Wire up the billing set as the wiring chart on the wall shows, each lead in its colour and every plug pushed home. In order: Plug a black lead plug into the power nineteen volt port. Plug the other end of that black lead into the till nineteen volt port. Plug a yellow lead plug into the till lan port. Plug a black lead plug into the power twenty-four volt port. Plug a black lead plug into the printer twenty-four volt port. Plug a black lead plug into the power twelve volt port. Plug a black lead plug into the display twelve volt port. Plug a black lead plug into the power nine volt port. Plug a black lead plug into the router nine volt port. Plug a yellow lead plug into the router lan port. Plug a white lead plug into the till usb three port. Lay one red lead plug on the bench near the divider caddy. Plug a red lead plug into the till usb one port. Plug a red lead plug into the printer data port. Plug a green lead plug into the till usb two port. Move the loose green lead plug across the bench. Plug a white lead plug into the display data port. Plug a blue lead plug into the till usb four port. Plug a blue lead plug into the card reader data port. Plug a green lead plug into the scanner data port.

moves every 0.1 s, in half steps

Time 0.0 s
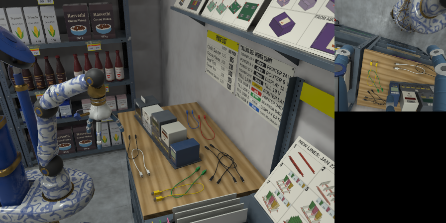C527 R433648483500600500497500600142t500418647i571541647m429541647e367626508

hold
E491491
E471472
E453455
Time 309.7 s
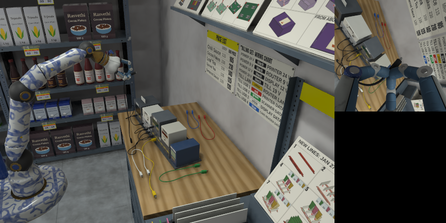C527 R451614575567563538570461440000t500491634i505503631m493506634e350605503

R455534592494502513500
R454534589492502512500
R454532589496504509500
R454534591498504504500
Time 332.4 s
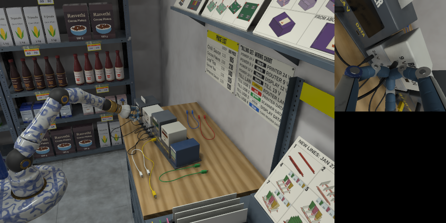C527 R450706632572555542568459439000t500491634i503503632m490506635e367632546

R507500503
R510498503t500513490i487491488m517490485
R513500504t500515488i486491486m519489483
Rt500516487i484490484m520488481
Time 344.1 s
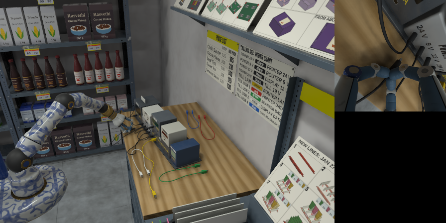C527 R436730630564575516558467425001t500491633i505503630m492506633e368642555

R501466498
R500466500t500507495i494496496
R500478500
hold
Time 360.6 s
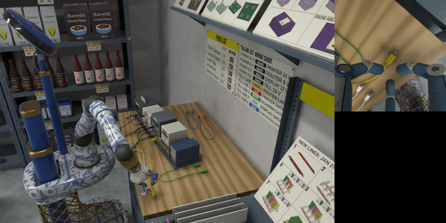C527 R477720482536592517417540460027t500478633i518510633m482511633e412638536

hold
hold
hold
Rt500513503i492496502m508496502
hold
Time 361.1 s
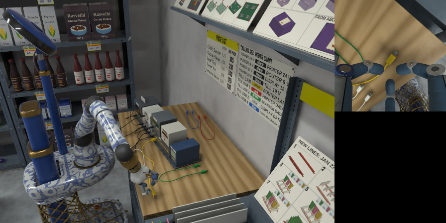C527 R477720482536592517417540460026t500479633i518510633m482511633e412639536

Rt500511502i492496502m508496502
Rt500504501i492495501m508495501
Rt500501502i492495501m508495501
Ri492495501m508495501
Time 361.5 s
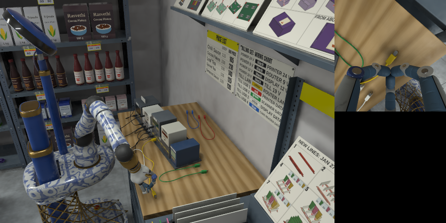C527 R477720482536592517417540460001t500491637i507504636m493504636e412639536

Rt500499502i492495500m508495500
Rt500499502i493497501m507496501
Ri495498502m505498502
Ri497500503m503500503
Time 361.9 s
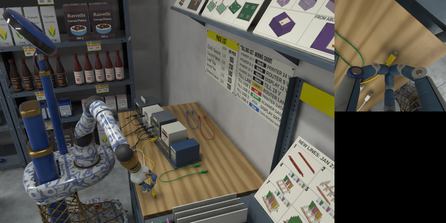C527 R477720482536592517417540460000t500488641i506501641m494502642e412639536

Rt500500501i499501503m501501503
Rt500499502i501502503m500502503
Rt500498503i500502502
R499508502500506500500t500497503m500501501
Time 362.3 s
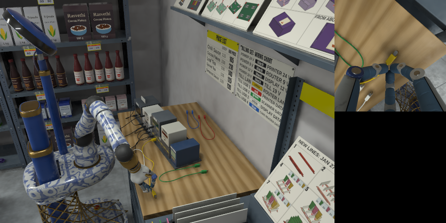C527 R477720482536592517417540460004t500487643i508504646m493504646e412639536

R499516502500514500500t500496503
R501520503500514500500
R501524503500508500500t500498502
R502524501500504500500
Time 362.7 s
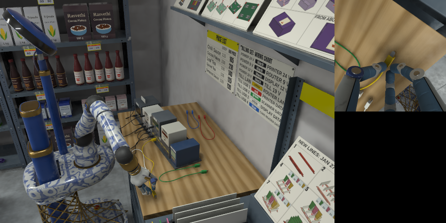C527 R477725482537592514414540467006t500483646i507504646m492504647e412638537

R503518499
R505512503
R509508504
R507506503
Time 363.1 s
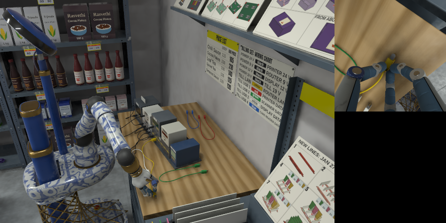C527 R478728483537592514414540468007t500483647i507504646m492504647e413639537

R504506502
hold
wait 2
R500502500t500499500
R502504501
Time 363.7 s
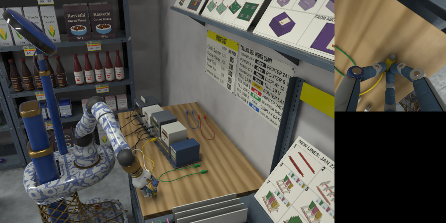C527 R479729483537592514414540468007t500483647i507504646m492504647e414639537

hold
hold
Rt500501499
hold
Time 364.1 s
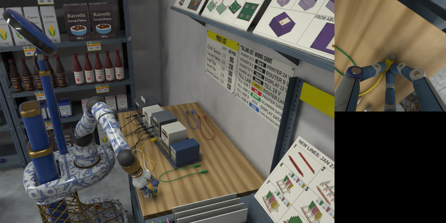C527 R479729483537592514414540468007t500483646i507504646m492504647e414639536

Rt500502499
R502504501m501499500
Rt500502500i499499500
R502504501t500502501i499498500m502498500
Ri499497500m503497499
Rt500501501
